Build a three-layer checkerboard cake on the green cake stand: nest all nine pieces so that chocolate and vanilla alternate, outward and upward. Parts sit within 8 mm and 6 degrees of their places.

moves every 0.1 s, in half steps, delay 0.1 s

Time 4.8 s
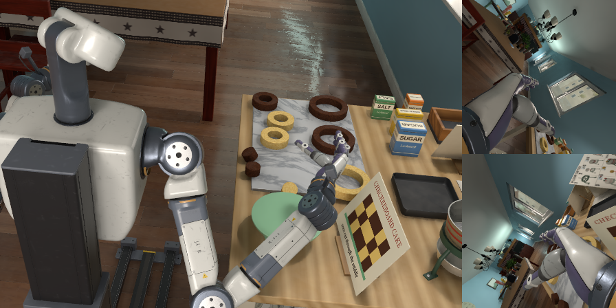C536 R574685519463482591593498538096t515488623i521606624m504606625r487607622l472604602e509739429 L410678605594484531532501405096t515512623i521394624m504394625r487393622l472396602e352748515

hold
R500496500 L500496500
R500486500e500486500 L500486500e500486500
R500472500e500470500 L500472500e499470498
R500458500e500458500 L500458500e500458500
R500450500e503452497 L500448500e502454506
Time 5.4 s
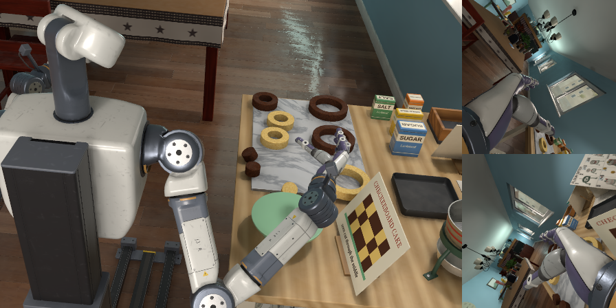C536 R574682519463482591593498538096t515488623i521606624m504606625r487607622l472604602e509736429 L410675605594484531532501405096t515512623i521394624m504394625r487393622l472396602e352745515

R500444500e506450498 L500444500e502452509
R500450500e503452497 L500450500e500454503
R500456500e500456500 L500456500e499456498
R500458500e498458501 L500458500e499456498
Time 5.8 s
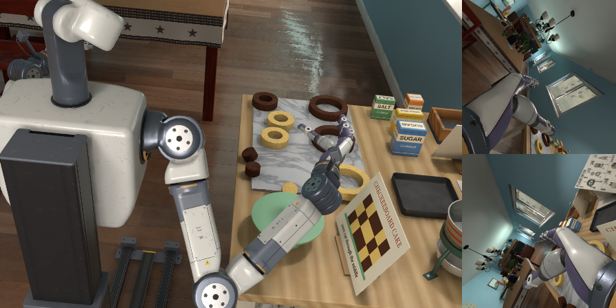C536 R574671519463483591593498538096t515488623i521606624m504606625r487607622l472604602e510726429 L410664605594484531532501405096t515512623i521394624m504394625r487393622l472396602e352736517

R500454500e500456500 L500454500e500456500
R500454500e500456500 L500456500e500456500
R500456500e500456500 L500456500e502456499
R500458500e498458501 L500458500e500456497
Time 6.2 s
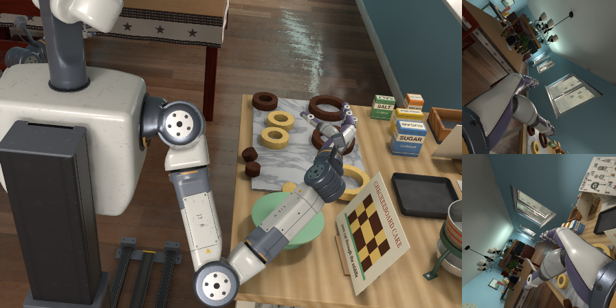C536 R574662519463482591593498538096t515488623i521606624m504606625r487607622l472604602e510717429 L410655605594484531532501405096t515512623i521394624m504394625r487393622l472396602e352727517

R500456500e500456500 L500456500e500456500
R500456500e500456500 L500456500e500456500
R500462500e496460501 L500462500e499458496
R500474500e491466505 L500472500e498462488
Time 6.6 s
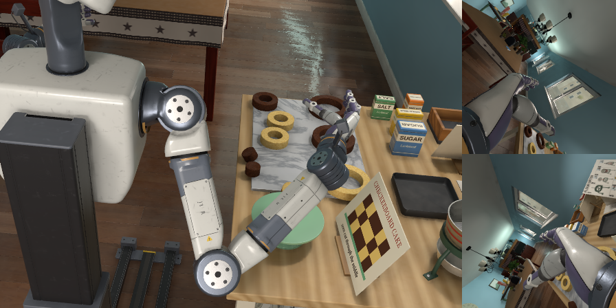C536 R574653519463482591593498538096t515488623i521606624m504606625r487607622l472604602e510708429 L410646605594484531532501405096t515512623i521394624m504394625r487393622l472396602e352718517

R500488500
hold
L500500500
hold
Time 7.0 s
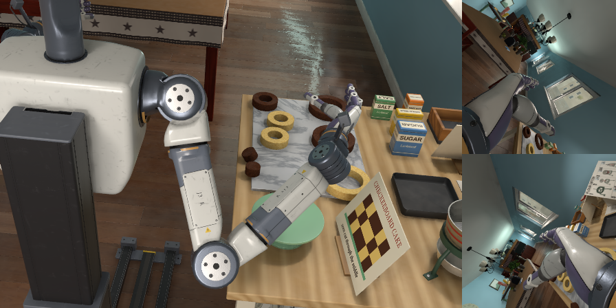C536 R574650519463482591593498538096t515488623i521606624m504606625r487607622l472604602e509704430 L410643605594484531532501405096t515512623i521394624m504394625r487393622l472396602e352713515

hold
hold
B500500499
B501500495
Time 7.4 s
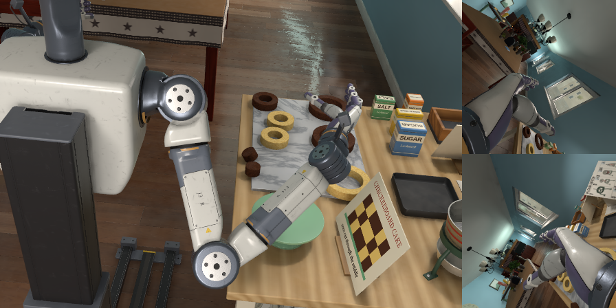C536 R574650519463482591593498538096t515488623i521606624m504606625r487607622l472604602e509704429 L410643605594484531532501405096t515512623i521394624m504394625r487393622l472396602e352713515

B503500488
B506500481
B508500474
B509500468
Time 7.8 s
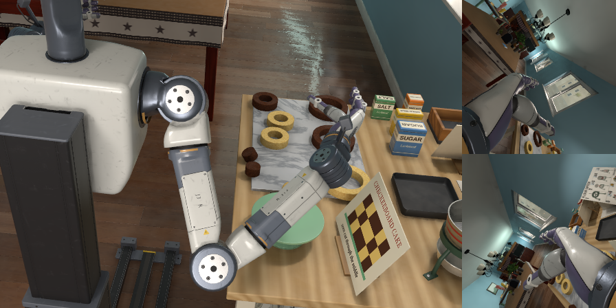C536 R575649515466482592594498535096t515488623i521606624m504606625r487607622l472604602e508704428 L414642607595484528529501404096t515512623i521394624m504394625r487393622l472396602e353713519

B511501462
B513501455
B516501450
B518503444
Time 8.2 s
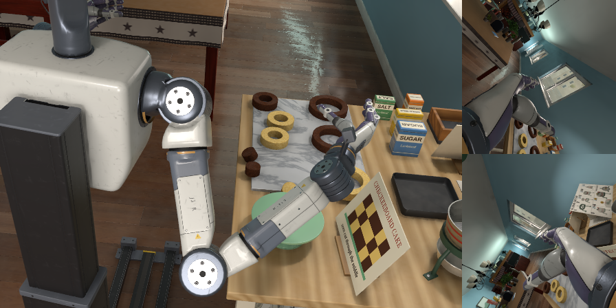C536 R581649501478482596598498522096t515488623i521606624m504606625r487607622l472604602e504704424 L434642613597484515516501401096t515512623i521394624m504394625r487393622l472396602e360713532

B520504440
B521505436
B523507431
B525508427
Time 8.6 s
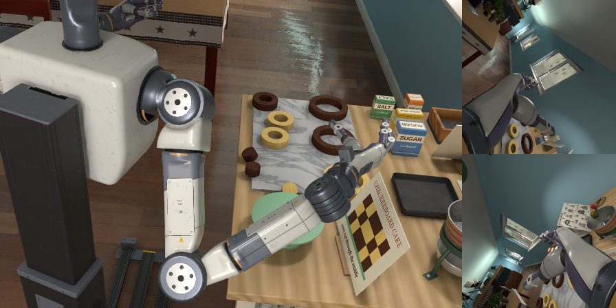C536 R585650482496483598600498503096t515488623i521606624m504606625r487607622l472604602e495704420 L461643619599484497497501400096t515512623i521394624m504394625r487393622l472396602e373713552

B526510425
B527513421
B528515418
B528517416
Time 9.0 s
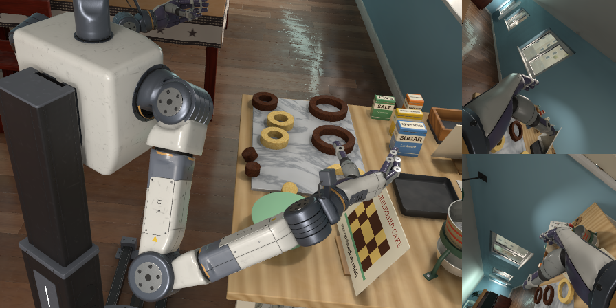C536 R582650459519483597598498480096t515488623i521606624m504606625r487607622l472604602e481704419 L493643621595484474474501403096t515512623i521394624m504394625r487393622l472396602e392713575

B527519415
B526521416
B525523415
B524525414
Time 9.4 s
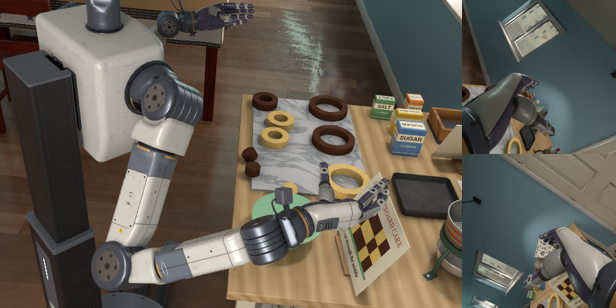C536 R572650439540483590591498459096t515488623i521606624m504606625r487607622l472604602e463704423 L521643617587484454454501411096t515512623i521394624m504394625r487393622l472396602e416713597

B521525416
B519526419
B517526419
B515526422
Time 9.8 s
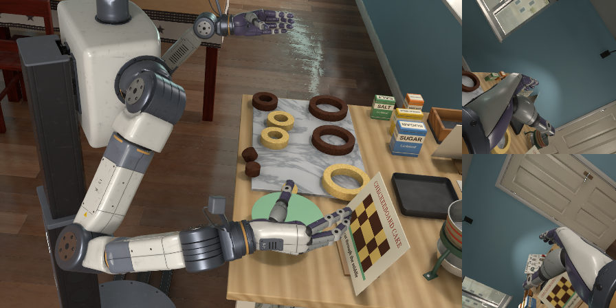C536 R549650419564483575576498435096t515488623i521606624m504606625r487607622l472604602e442704433 L550643604571484431430501428096t515512623i521394624m504394625r487393622l472396602e440713613

B512526424
B510524428
B508522433
B505521438
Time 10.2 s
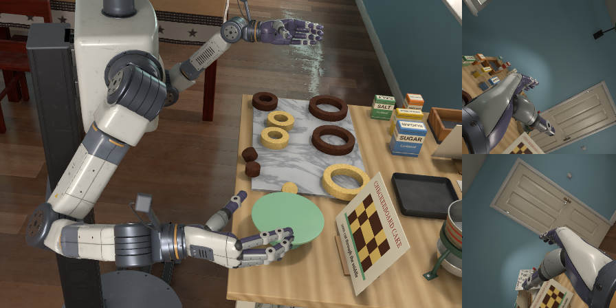C536 R527649409577483561562498421096t515488623i521606624m504606625r487607622l472604602e423704446 L565643590556484418418501443096t515512623i521394624m504394625r487393622l472396602e462713621

B504519441
B504517447
B502515452
B501513459
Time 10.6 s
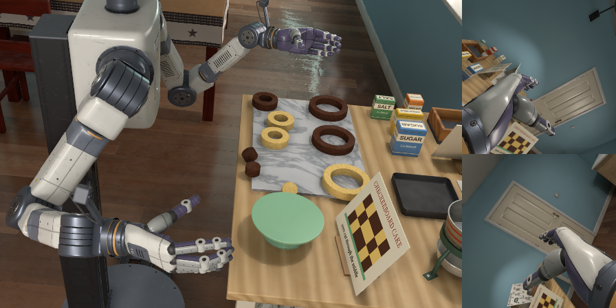C536 R502650402588483545545498411096t515488623i521606624m504606625r487607622l472604602e408704458 L574642572539484409408501461096t515512623i521394624m504394625r487393622l472396602e478713623

B501511463
B500509470
B500507477
B500505484
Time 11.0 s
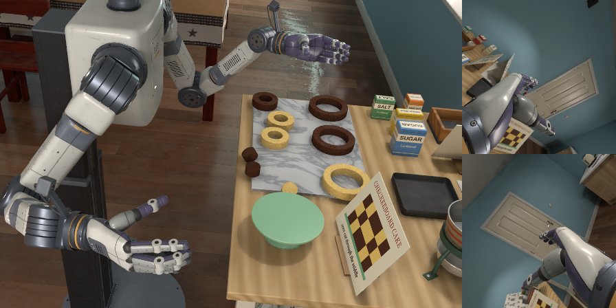C536 R487650401592483535536498407096t515488623i521606624m504606625r487607622l472604602e400704466 L577643562529484406405501470096t515512623i521394624m504394625r487393622l472396602e487713623

B500502490
hold
hold
hold
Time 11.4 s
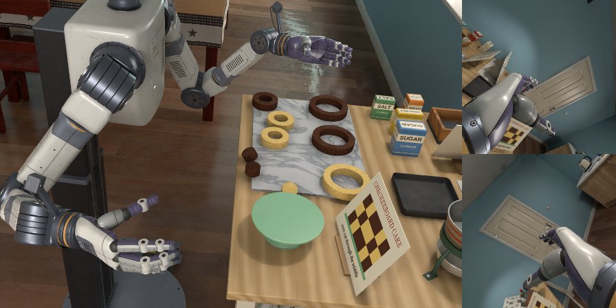C536 R484650400593483533533498406096t515488623i521606624m504606625r487607622l472604602e397704468 L577643560527484405404501473096t515512623i521394624m504394625r487393622l472396602e490713622

hold
hold
hold
Li499500500m500510500r500504501
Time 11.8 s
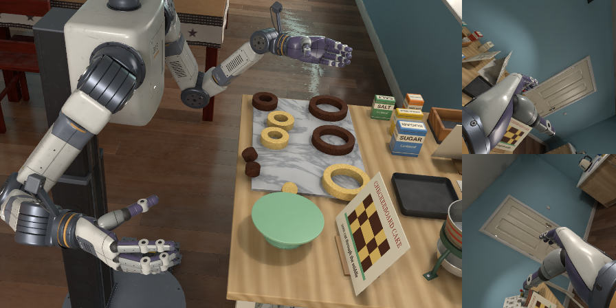C536 R484650400593482533533498406096t515488623i521606624m504606625r487607622l472604602e397704468 L577643560527484405404501472096t515512623i521394624m504394625r487393622l472396602e490713622

Li497500500m500534493r500524499l501512505
Li495500500m501555471r501558481l504543504
Li495500500m502549457r502559455l507563480
Lm502527462r503538450l506550456
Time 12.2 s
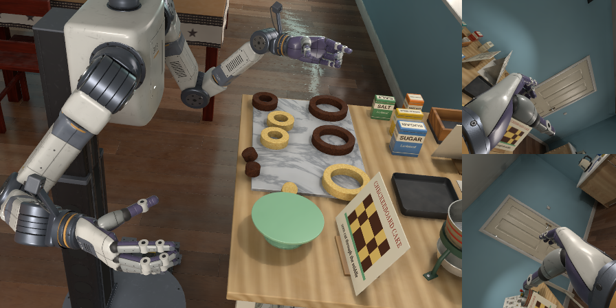C536 R484650400593482533533498406096t515488623i521606624m504606625r487607622l472604602e397704468 L577643560527484405404501473079t515512623i517395624m505441608r487438613l474426609e490713622

Lm501508480r502511468l503522458
Lm500502493l500502476
Lm500500495l500499494
Lm500500496r500499495l500499496
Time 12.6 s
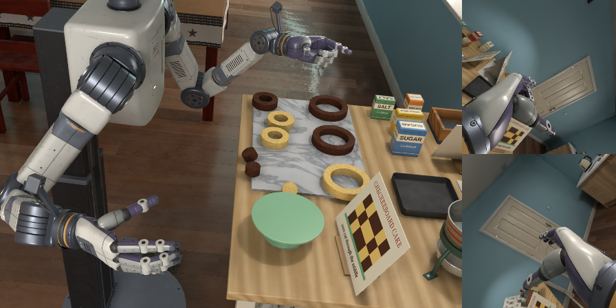C536 R484650400593482533533498406096t515488623i521606624m504606625r487607622l472604602e397704468 L577643560527484405404501472072t515512623i515395624m506457578r490461571l478462562e490713622

L503506503t500490502i500516502
L505518509t500488502i500517502
L508536519505496503500t500487501i500515501
L511554532511492507500t500490500i500511500
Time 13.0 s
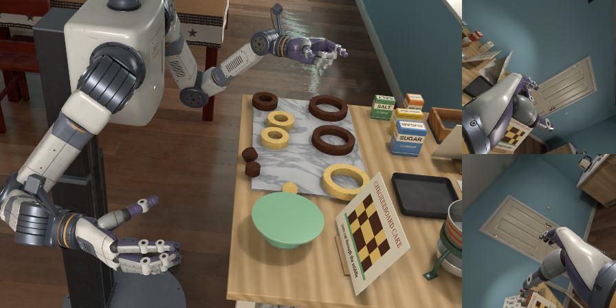C536 R484650400593482533533498406096t515488623i521606624m504606625r487607622l472604602e397704468 L578645561527484405404501472054t515502625i515410626m506457575r490460566l478461560e489713623

L516568541517486512500t500491500i500510500
L517574543523482515500t500490500i500511500
L517574543526480515500t500490500i500510500
L517574543527480517500t500491500i500505500
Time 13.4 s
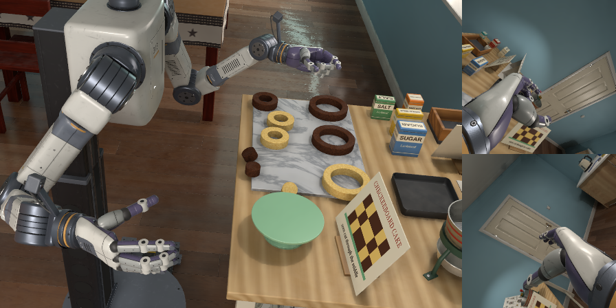C536 R484649400593482533533498406096t515488623i521606624m504606625r487607622l472604602e397704468 L581659569537499407407497463036t515490625i515423626m506457575r490460566l478461560e483714627

L519574542528478518500t500491500i500504500
L519574542528478518500t500500499i500505499
L518572540527478517500t501489498i502516497m500500498r500500498l501500499
L518572540527478517500t500498499i500503499m500500499r499500500l501500500
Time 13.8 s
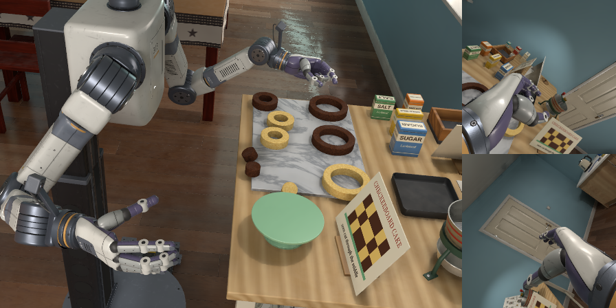C536 R484650400593482533533498406096t515488623i521606624m504606625r487607622l472604602e397704468 L585675578549521416414495449025t515483624i515429625m506457575r490460566l478461560e479715629

L518574540527478517500t501486498i501510498m500500498r500500499l500500499
L520574540528478518500t499501501i498492502m500500501r500500501l500500501e497502497
L520574540528480518500i499493501e500500497
L520572540525480518500t499505501e505502493
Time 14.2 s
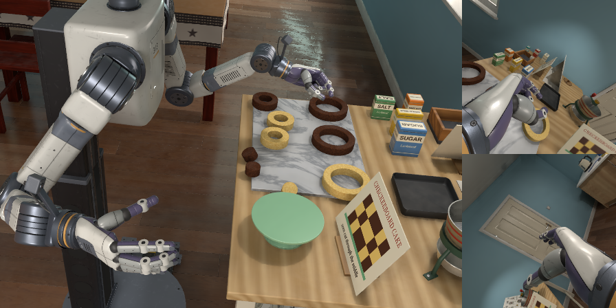C536 R484650400593482533533498406096t515488623i521606624m504606625r487607622l472604602e397704468 L589689586557540428422496437012t516473623i516437624m506457573r490460565l479461559e477716627

L520574540525478518500e505504488
L520572540527478517500
L521572537528478518500
L521574537528478518500
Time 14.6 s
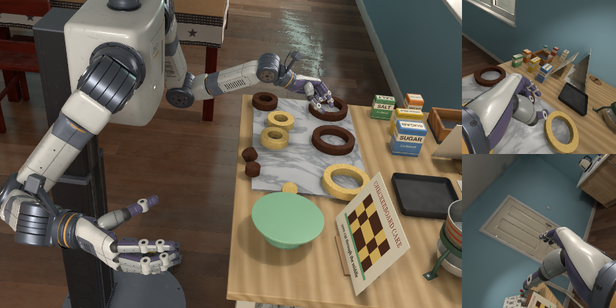C536 R484650400593482533533498406096t515488623i521606624m504606625r487607622l472604602e397704468 L594706596560561448434501425021t515478624i515428625m506457574r490460566l479461560e478716626

L521576537527478517500
L519578536527478517500
L519578536527478517500e519498482
L518578534527480517500
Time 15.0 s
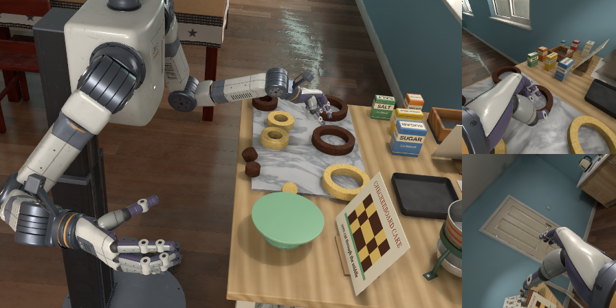C536 R484650400593482533533498406096t515488623i521606624m504606625r487607622l472604602e397704468 L598722604558576470446508416021t515478624i515428625m506457574r490460566l479461560e480717621

L517572533521484513500
L514556523515490508500
L507534515507494505500
L504516507
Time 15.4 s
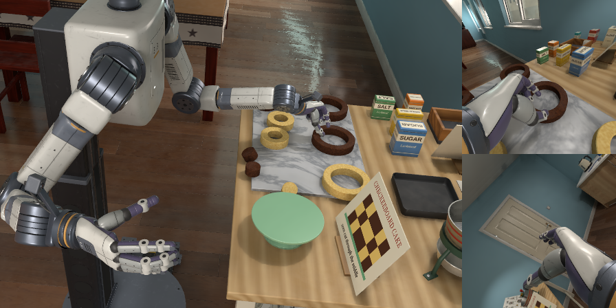C536 R484650400593482533533498406096t515488623i521606624m504606625r487607622l472604602e397704468 L601736611553584486453515413021t515478624i515428625m506457574r490460566l479461560e484716618

L501506504
hold
hold
hold
L505506491
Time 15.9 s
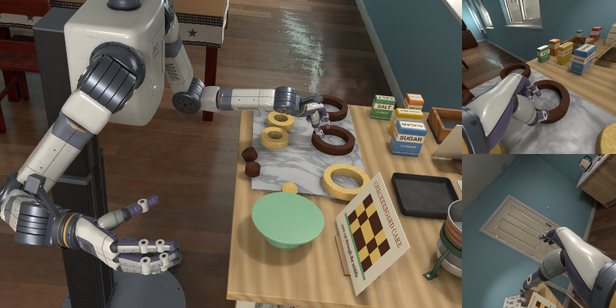C536 R484650400593482533533498406096t515488623i521606624m504606625r487607622l472604602e397704468 L601737611553584486454515413021t515478624i515428625m506457574r490460566l479461560e484716618

L512512480
L517522468
L517532468502500499500e516498482
L512542474e513496497
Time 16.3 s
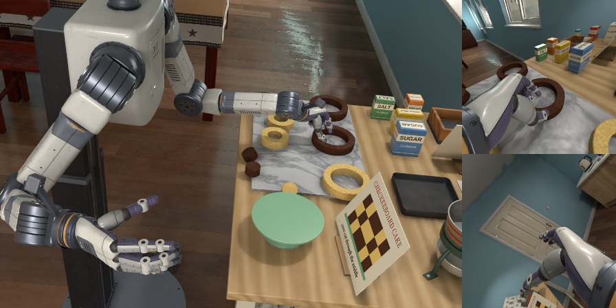C536 R484650400593482533533498406096t515488623i521606624m504606625r487607622l472604602e397704468 L603740607553584486454515413021t515478624i515428625m506457574r490460566l479461560e486716615

L507546489t500495500i500504500e510494512
L502536499e506496513
L500524500t500495500i500504500
Lt500496500i500504500
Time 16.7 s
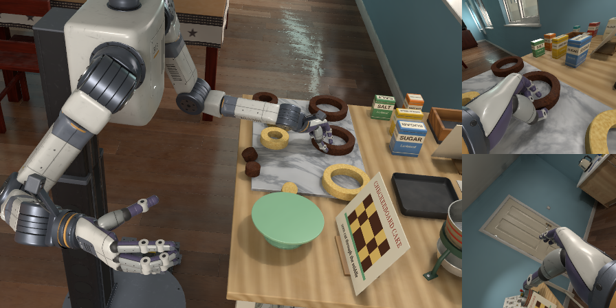C536 R484650400593482533533498406096t515488623i521606624m504606625r487607622l472604602e397704468 L605748605553584487454516413015t515474624i515431625m506457574r490460566l479461560e488715616

L499504498t500496500i500504500
Lt500501500i500504500
Li500504500
Li500504500
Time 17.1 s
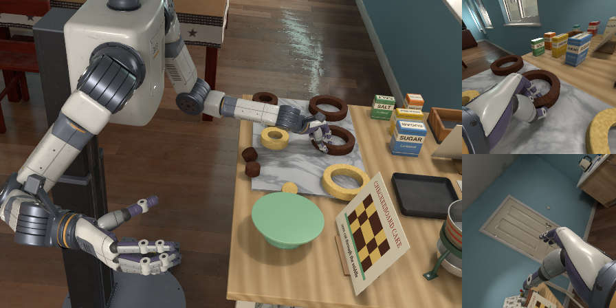C536 R484650400593482533533498406096t515488623i521606624m504606625r487607622l472604602e397704468 L605749605553584487454516413012t515472624i516435625m506457574r490460566l479461560e488715616

Lt500497499i500502499
Lt501491498i501506498m500500498r500500498l500500498
Lt501486496i502511496m500500497r500500497l501500497
Lt501486496i502513496m500500497
L500492500t501487497m500500497r500500497l501499497
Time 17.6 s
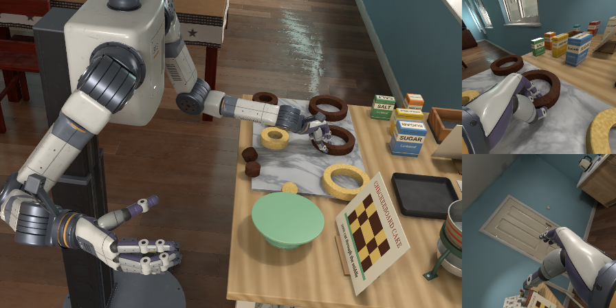C536 R484650400593482533533498406096t515488623i521606624m504606625r487607622l472604602e397704468 L605749605553584487454516413009t515471624i516437625m506457573r490460564l479461558e488715616

L500478500m500500497r500500497
L494458489500504500500m500500497l500500498
L484440474500506500500m500500497r500500497l500500498
L471438449502512499500
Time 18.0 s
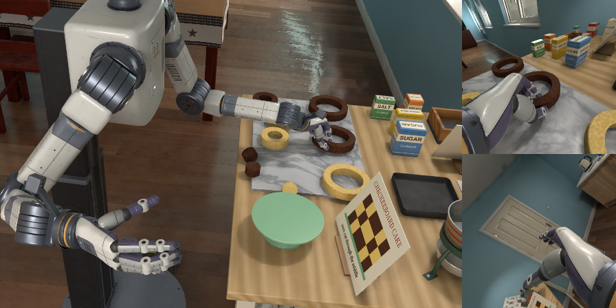C536 R484650400593483533533498406096t515488623i521606624m504606625r487607622l472604602e397704468 L604745604553584486453516413008t516470624i516437625m506457569r490460561l479460555e488715616

L457448424502516499500t500489497m500500497r500499497l500499498e479508494
L448462406502520499500e475512489
L443474399502520499500m500500497r500499498l500499498e474512488
L441480398502520499500e484506500
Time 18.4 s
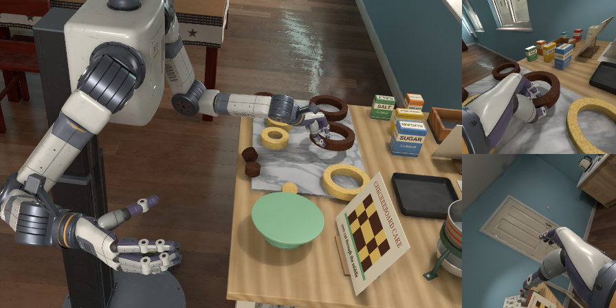C536 R484650400593482533533498406096t515488623i521606624m504606625r487607622l472604602e397704468 L596735590552584482444517419008t516470624i516437625m506457566r490459558l479460553e484717615

L441484398502520499500e490502500
L443486399500522500500m500499499r499499499l500499499e491504492
L443486397500522500500e501500494
L443486397502522499500e508498494
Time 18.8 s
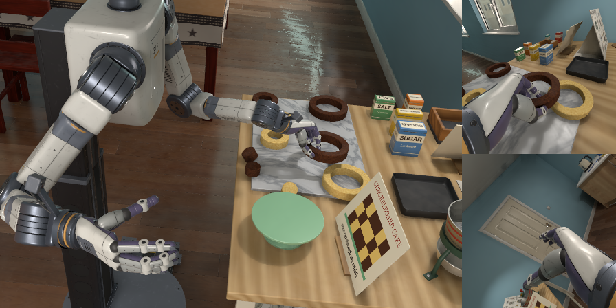C536 R484649400593482533533498406096t515488623i521606624m504606625r487607622l472604602e397704468 L585731569549583475434517427009t516470624i516437625m506456564r490459557l478459551e481718613

L444488398502520499500e519494497
L441490398500520500500e513498484
L443490399502522499500e504502471
L441490398502522499500e496506457
